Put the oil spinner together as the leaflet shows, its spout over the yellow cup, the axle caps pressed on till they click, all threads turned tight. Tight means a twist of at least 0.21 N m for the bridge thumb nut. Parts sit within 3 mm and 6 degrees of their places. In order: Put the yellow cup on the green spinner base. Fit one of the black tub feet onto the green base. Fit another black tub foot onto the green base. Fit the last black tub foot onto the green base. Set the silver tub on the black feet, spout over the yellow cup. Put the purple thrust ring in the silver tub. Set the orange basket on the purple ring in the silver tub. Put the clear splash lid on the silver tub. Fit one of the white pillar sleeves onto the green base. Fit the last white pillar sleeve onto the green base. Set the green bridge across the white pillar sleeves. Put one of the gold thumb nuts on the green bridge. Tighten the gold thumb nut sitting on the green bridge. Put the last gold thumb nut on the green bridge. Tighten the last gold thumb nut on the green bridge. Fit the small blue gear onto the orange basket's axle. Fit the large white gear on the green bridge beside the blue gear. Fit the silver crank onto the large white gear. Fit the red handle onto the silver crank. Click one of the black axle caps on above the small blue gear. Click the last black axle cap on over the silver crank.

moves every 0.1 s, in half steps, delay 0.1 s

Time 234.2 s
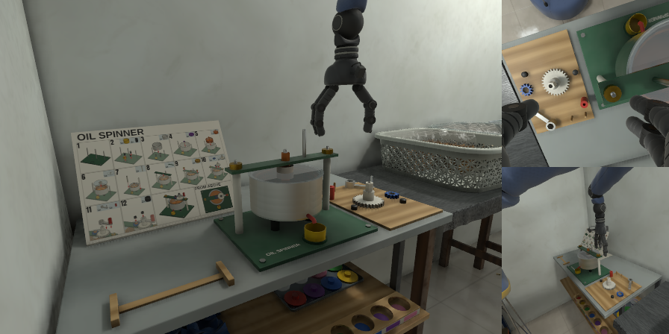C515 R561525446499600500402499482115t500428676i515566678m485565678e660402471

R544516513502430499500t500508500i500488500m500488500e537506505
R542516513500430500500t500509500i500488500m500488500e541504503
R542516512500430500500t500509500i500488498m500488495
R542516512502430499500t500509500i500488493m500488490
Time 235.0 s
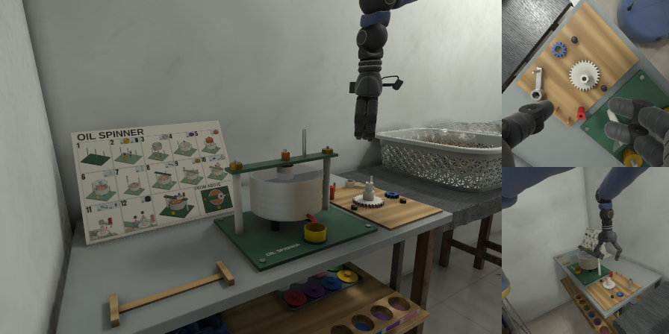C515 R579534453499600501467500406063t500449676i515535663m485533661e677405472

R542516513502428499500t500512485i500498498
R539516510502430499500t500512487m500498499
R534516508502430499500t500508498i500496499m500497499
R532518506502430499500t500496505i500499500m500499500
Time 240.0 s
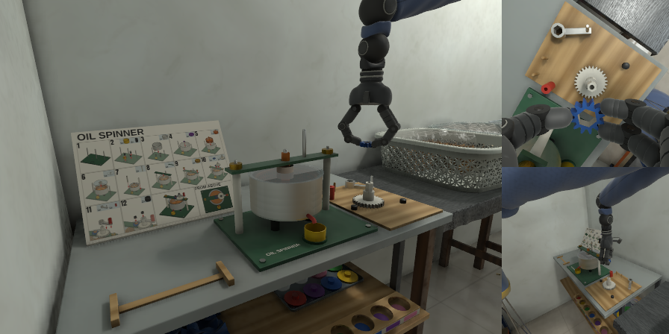C515 R577538451499600501582502443030t500473658i515526660m485526660e679420475

R408446459500524500500e402442484
R409446460500522500500e408450482
R408446459498522501500e416462481
R408446459499524503500e413452472
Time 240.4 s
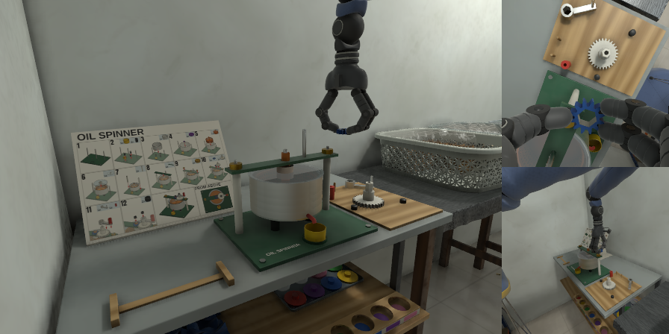C515 R557527442500600501571501430030t500473658i515526660m485526660e657408472

R408446459501524502500e410442464
R407446459500526500500e413456466
R407452459500528500500e416478469
R407474459500528500500e413498472
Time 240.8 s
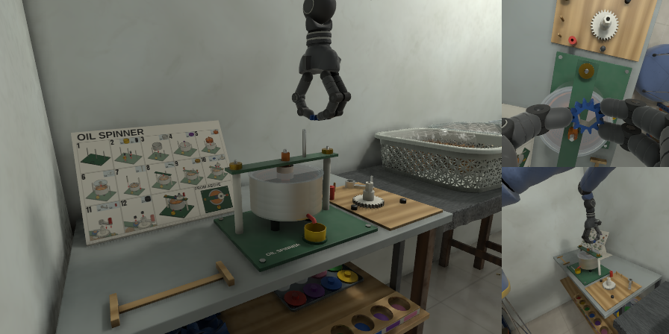C515 R537516434500600501556501417030t500473658i515526660m485526660e638397465

R408502459501526502500e409514473
R424540466501518502500e418536481
R450574476e439554493
R477584487e463556502
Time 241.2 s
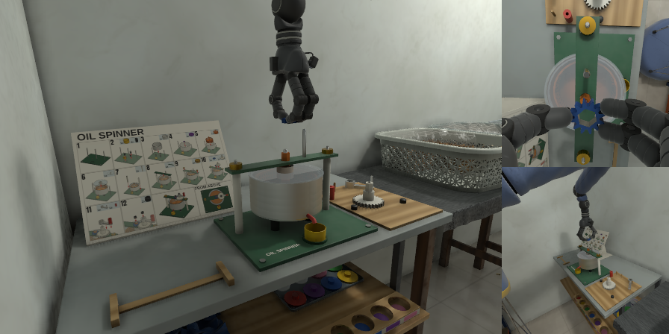C515 R518523426500600501542501409030t500473658i515526660m485526660e615401459

R494570494e481546506
R501544497
R503518497
R501504497
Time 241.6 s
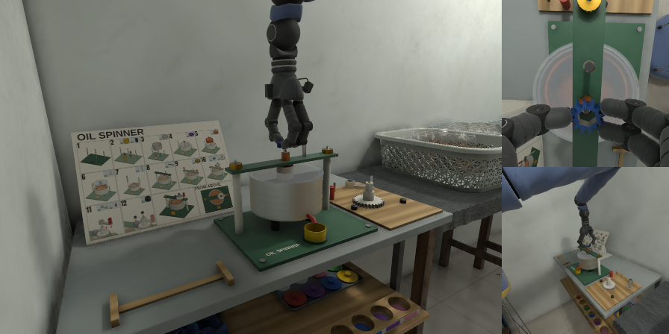C515 R517533426500600501542501409030t500473658i515526660m485526660e613407459

hold
hold
hold
R499502498502498493500
R497508499503496484500
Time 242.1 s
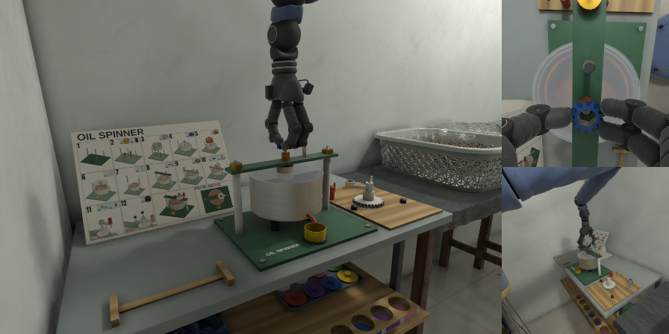C515 R517534426499600501542501409030t500473658i515526660m485526660e613407459

R494510496503498482500
R494510496504500486500
R499506498503500491500
R501502497
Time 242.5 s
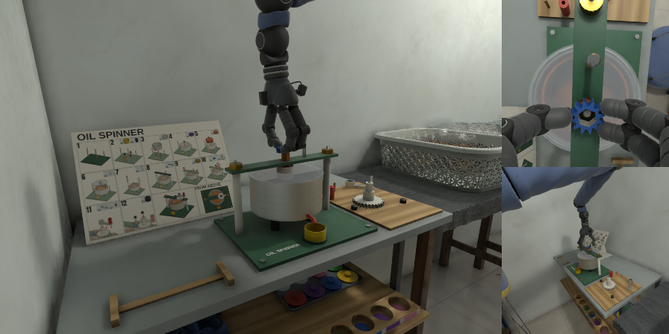C515 R516536426510599503543498410030t500473658i515526660m485526660e603408455

R506500498
R506500498
R506500498
R506500498501500502500
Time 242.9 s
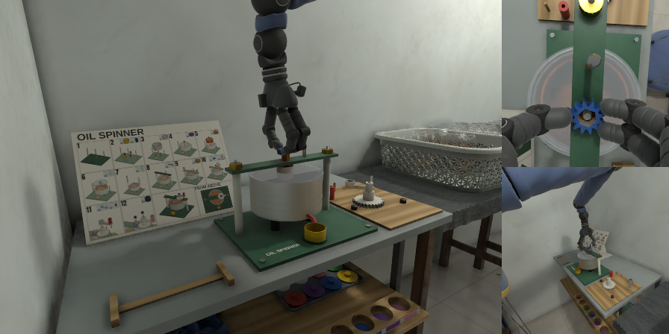C515 R517537426512599503544498410030t500473658i515526660m485526660e602408454

R504500499499500509500
R501500497498500513500
R501502497497500516500
R499502496497500516500
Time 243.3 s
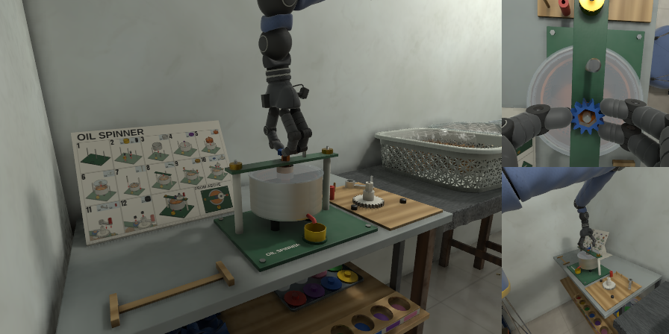C515 R517538427506600503544499410030t500473658i515526660m485526660e606409457

R499500496
hold
hold
hold
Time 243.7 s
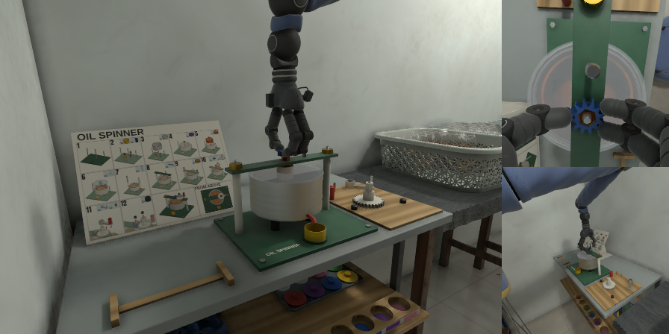C515 R517538427500600501544501410030t500473658i515526660m485526660e611410460

R501498497500492500500
R501500497500486500500
R499502498500482500500
R499502496500480500500e494496496
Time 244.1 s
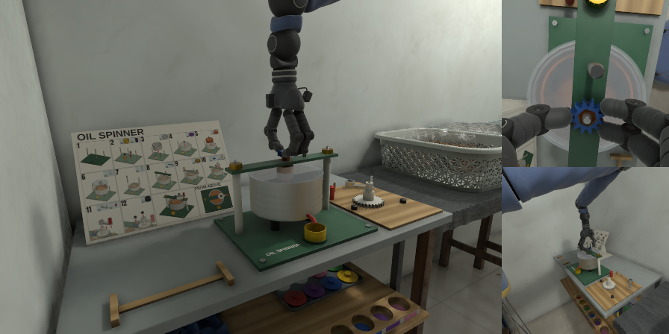C515 R517539427500600501548501412030t500473658i515526660m485526660e612410460

R499502496500480500500
R499500496500480500500
R499502498500482500500
R501504497500484500500
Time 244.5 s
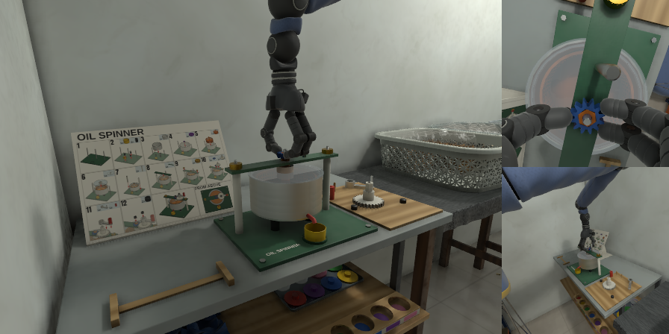C515 R517539426500600501561501421030t500473658i515526660m485526660e611409459

R501506497500490500500m500495497
R501508496t500504499i500497499m500496498
R499504496501498502500t500501500i500499500m500499500
R499498498t500499500i500501500m500501501
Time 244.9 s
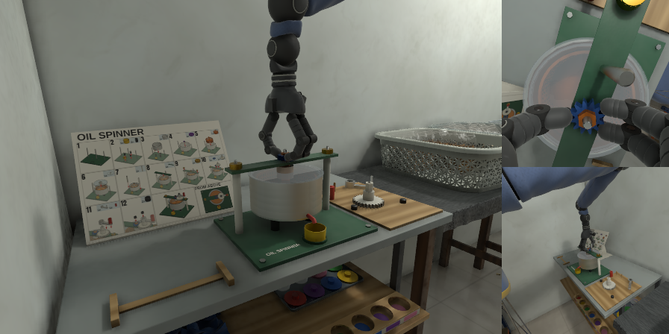C515 R517541426500600501567501426030t500473658i515526660m485526660e610410459

Rt500498500i500502500m500502500
Rt500497500i500503500m500503500
hold
R501496496m500502500
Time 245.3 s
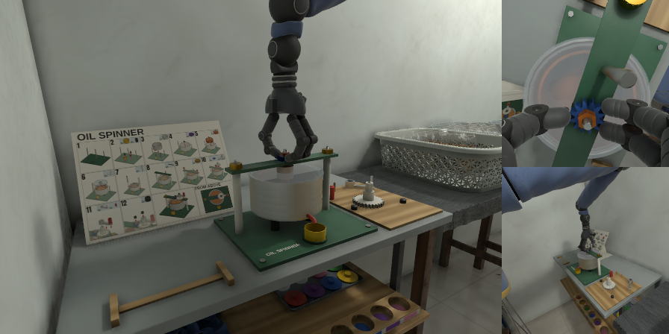C515 R517541427499600501567501426034t500471659i515528660m485528660e611410459

Rt500499500
R501492497t500499500
R499472498
R501446497
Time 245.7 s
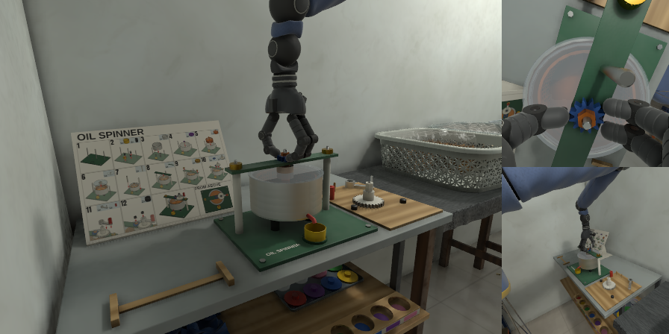C515 R517541426499600501567501426038t500469659i515529660m485530660e611410459

R513420500e520454496
R527408506
R549416513499500498500
R571440525
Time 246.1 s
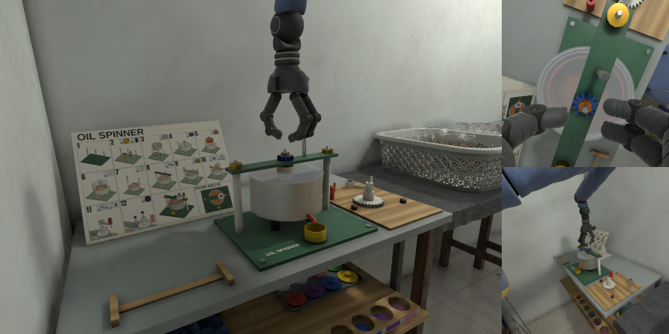C515 R519526427498600501567502426038t500469659i515529660m485530660e617400459

R586472531499500496500
R593500535e583502528
R593520535497500497500e583514528
R593530533497500497500e583522529
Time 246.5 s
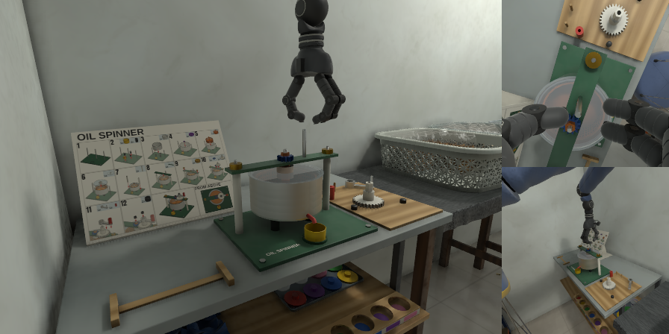C515 R537519434500600501567501426038t500469659i515529660m485530660e634396464

R592534531e583528528
R592534531499500496500e581526524
R592536531
R588538532
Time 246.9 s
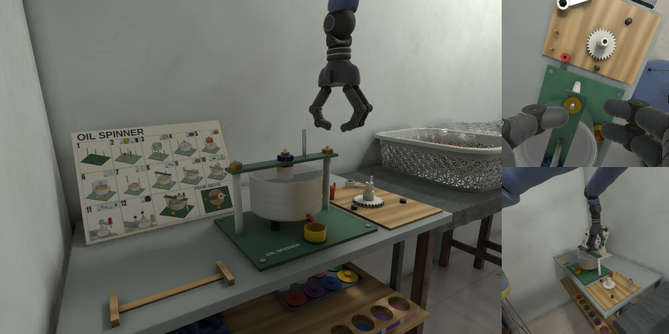C515 R557527441501600499567498426038t500469659i515529660m485530660e653401469

R583550529497500497500
R576562526e564542515
R564574521e546544512
R549582515e533550512
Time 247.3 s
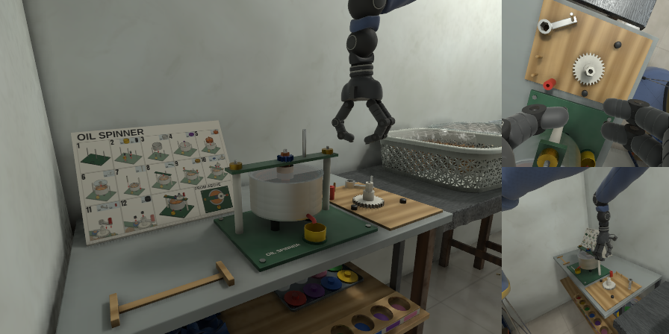C515 R575538448502600497567496426038t500469659i515529660m485530660e669409473

R535592510e515556512
R521592506
R511574501e497560509
R504552499e505560509
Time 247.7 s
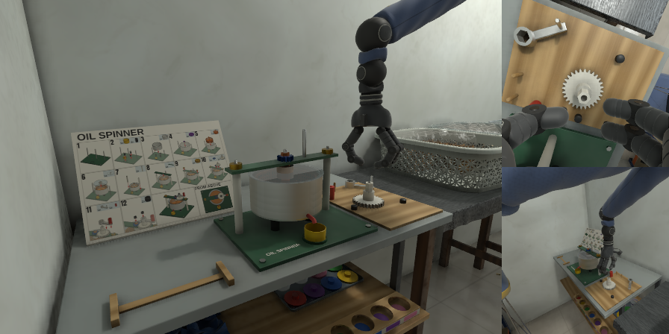C515 R583558451503600497567495426038t500469659i515529660m485530660e672419475

R501524497e513542506
R501506497
hold
hold
